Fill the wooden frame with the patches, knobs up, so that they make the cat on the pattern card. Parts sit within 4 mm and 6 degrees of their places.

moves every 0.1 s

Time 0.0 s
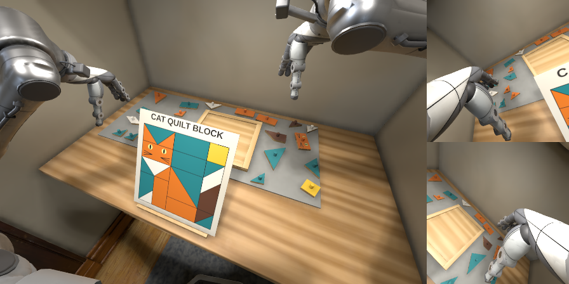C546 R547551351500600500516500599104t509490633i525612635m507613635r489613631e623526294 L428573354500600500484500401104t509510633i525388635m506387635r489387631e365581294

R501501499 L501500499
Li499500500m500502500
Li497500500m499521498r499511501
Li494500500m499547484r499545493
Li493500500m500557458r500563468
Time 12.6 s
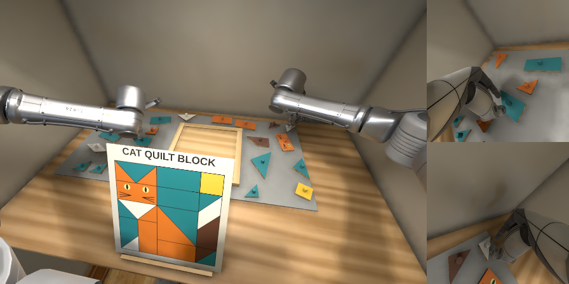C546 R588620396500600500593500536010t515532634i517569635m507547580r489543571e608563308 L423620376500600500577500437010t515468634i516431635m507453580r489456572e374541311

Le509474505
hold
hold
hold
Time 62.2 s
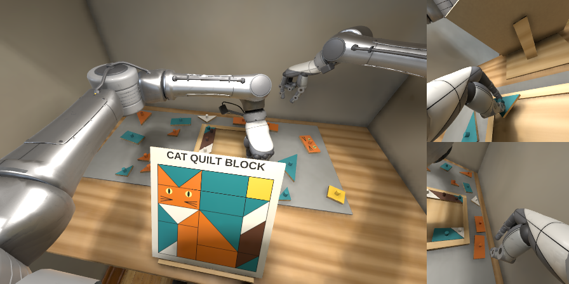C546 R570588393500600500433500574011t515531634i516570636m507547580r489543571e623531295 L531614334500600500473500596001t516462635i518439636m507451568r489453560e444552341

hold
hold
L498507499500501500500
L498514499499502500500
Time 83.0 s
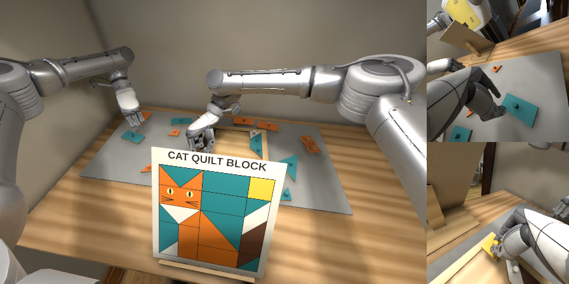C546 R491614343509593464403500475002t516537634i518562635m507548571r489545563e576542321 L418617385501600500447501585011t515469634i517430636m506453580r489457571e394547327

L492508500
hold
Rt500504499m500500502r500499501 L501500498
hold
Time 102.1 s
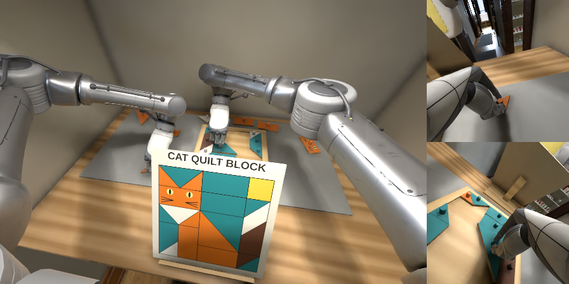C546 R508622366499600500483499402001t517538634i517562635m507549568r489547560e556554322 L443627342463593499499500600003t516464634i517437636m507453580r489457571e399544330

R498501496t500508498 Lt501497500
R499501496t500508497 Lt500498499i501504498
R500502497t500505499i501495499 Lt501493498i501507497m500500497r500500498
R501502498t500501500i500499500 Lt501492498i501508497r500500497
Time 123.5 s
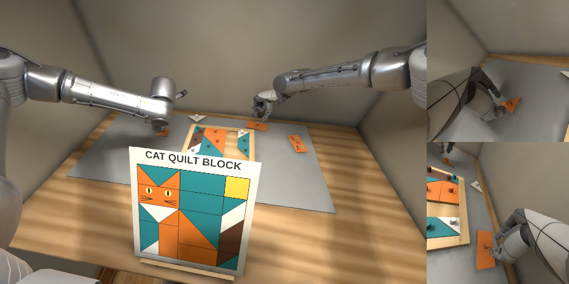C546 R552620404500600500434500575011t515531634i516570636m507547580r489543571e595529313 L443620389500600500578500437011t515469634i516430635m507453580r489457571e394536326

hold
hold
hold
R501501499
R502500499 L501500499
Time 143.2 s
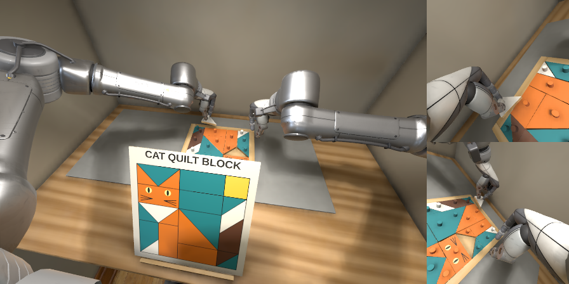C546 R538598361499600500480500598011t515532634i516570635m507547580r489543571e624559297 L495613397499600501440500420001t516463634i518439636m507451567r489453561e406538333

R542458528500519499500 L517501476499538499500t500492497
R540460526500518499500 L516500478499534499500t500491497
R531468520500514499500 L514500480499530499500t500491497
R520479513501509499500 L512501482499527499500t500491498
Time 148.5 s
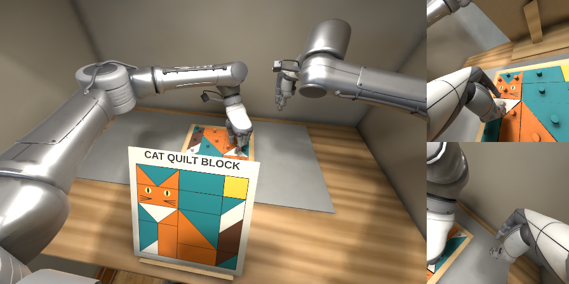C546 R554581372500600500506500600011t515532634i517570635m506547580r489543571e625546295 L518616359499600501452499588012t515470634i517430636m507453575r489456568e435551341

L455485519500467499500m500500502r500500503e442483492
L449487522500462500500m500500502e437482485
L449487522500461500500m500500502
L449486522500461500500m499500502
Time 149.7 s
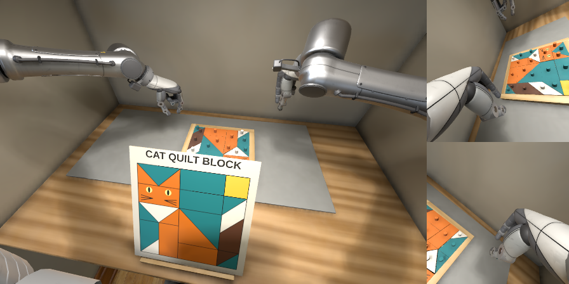C546 R555580372500600500506500600011t515532634i517570635m506547580r489543571e626546295 L461598386501600500412501453011t515468634i517430636m507453580r489456571e380527314

L497500500
hold
L501500499
L501500499500500500500
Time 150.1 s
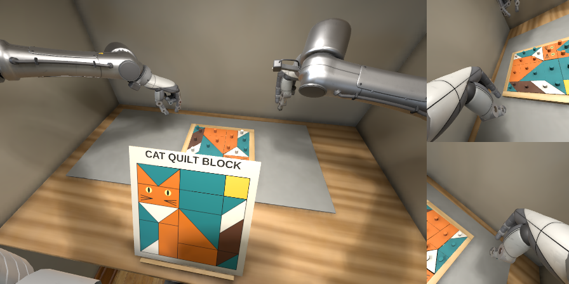C546 R555580372500600500506500600011t515532634i517570635m506547580r489543571e626546295 L460598386500600500413500451011t515468634i517430636m507453580r489456571e379527313

hold
hold
hold
hold
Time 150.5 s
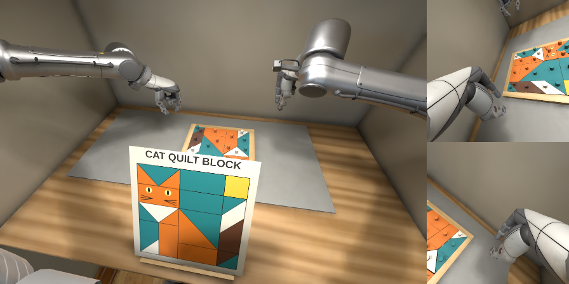C546 R555580372500600500506500600011t515532634i517570635m506547580r489543571e626546295 L460598387500600500413500451011t515468634i517430636m507453580r489456571e379527313

hold
hold
hold
hold
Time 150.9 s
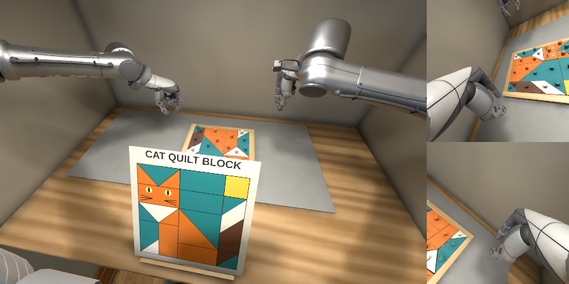C546 R555580372500600500506500600011t515532634i517570635m506547580r489543571e626546295 L460598387500600500413500451011t515468634i517430636m507453580r489456571e379527313

done
